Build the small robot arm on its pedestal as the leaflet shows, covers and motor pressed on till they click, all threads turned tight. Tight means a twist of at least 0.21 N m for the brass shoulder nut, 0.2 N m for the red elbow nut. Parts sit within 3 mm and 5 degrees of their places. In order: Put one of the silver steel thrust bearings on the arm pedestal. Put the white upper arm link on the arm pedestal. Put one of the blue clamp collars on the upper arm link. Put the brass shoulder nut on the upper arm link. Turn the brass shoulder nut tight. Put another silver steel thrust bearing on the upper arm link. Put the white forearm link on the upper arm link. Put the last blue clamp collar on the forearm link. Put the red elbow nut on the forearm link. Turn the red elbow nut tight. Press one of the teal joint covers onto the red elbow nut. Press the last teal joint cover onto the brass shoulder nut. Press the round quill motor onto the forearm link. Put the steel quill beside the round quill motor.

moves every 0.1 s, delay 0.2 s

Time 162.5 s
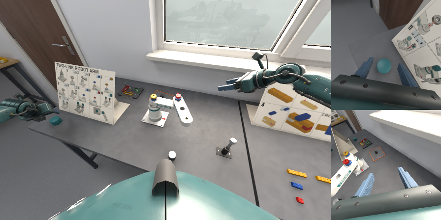C546 R569577368446559560574500567067e628547265 L335623359467579552584499554069e372554262 E500545

L500522501
L500517500
L500510499
L500505499
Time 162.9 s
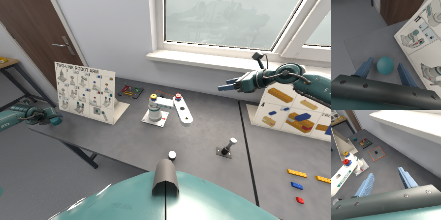C546 R568577368446559560574500567067e628547265 L335632359466579551584500555069e375558266 E500545

hold
hold
L500500500500500500471
hold
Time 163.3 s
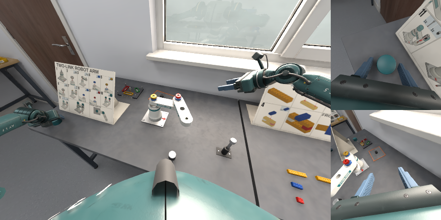C546 R569577368446558560574500567067e628547265 L335635359466579551584500555069e376559266 E500545

hold
hold
hold
hold
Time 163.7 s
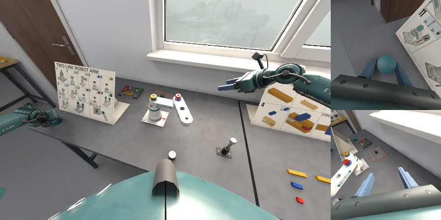C546 R569577368446558560574500567067e628547265 L335635359466579551584500555051e376559266 E500545

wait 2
L500494500
L501486500500501500500
L508477500500505500500
L519472500500509500500
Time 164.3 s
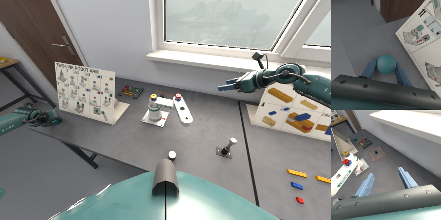C546 R569577368446559560574500567067e628547265 L335634359466579551584500555050e375559266 E500545

L534474500500510500500
L548481500500511500500
L554485503500512499500
L554486506500512499500
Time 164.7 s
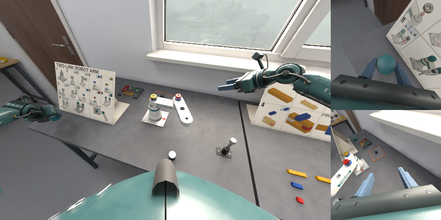C546 R569577368446558560574500567067e628547265 L346622359473579555590501543050e371552258 E500545

L554485506500512500500
L555486503500512500500
L554486498500511500500
L554486496500511499500e499495500
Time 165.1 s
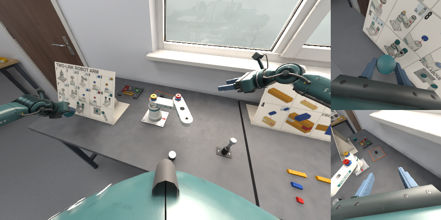C546 R569577368446559560574500567067e628547265 L367617361482579559596500529050e370551257 E500545

L554486493500512499500e499495500
L553486491500512500500e500498501
L553486491500511500500e502498506
L554486493500511500500
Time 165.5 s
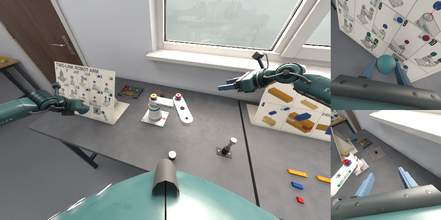C546 R568577368446559560574500567067e628547265 L391610359493579561599500512050e370549257 E500545

L555486495500512500500
L554486497500512500500
L554485497499512500500
L554485497500512500500
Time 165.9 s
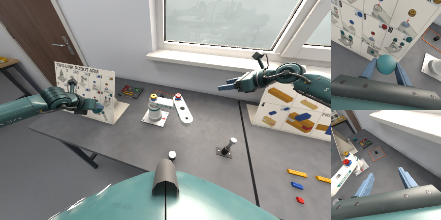C546 R568577368446559560574500567067e628547265 L417603356504579562600500492050e372549263 E500545

L555486497500512499500
L555486497500511499500e515499527
L554485497500511500500
L554485497500512500500
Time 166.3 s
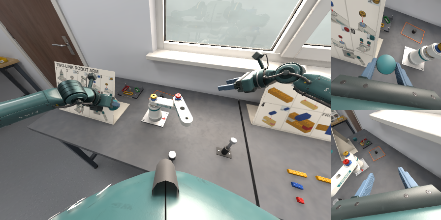C546 R569577368446559560574500567067e628547265 L438598355514579560597500477050e376551270 E500545

L554486496500512500500
L554486496500512500500
L554486496500511500500
L554485497500511500500e531495529
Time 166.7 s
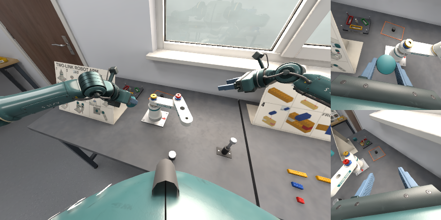C546 R569577368446559560574500567067e628547265 L462591353524579557592500460050e385551283 E500545

L554485497500512500500e532493527
L553486496500512500500e534493525
L550487496500511499500
L545487496500510499500
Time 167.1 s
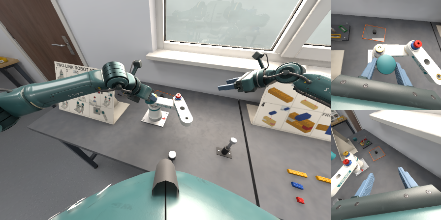C546 R568577368446559560574500567067e628547265 L485585352534579551584500445050e398549296 E500545

L534490497500507500500
L523493498500505500500
L511497499
hold
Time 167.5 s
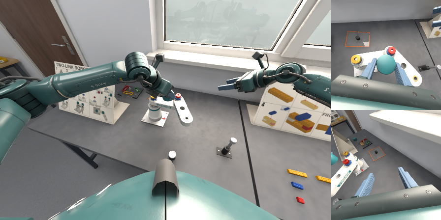C546 R568577368446559560574500567067e628547265 L505580351541579546575500434050e411547304 E500545

hold
hold
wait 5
L506500506
L512501512
